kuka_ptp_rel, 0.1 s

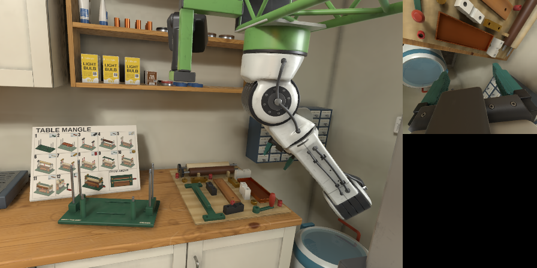R joints 102 44 -80 131 51 -97 -113, 709 -281 1083, 46 4 -89, 72 57 39, 94. Torso joints 574. Base. Camera -210 300 1423, 94 -25 -23, -24 -97 6

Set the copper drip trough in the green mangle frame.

PTP_REL {A1 -0.33, A2 0.34, A3 0.20, A4 -0.54, A5 0.98, A6 0.02, A7 -0.72}
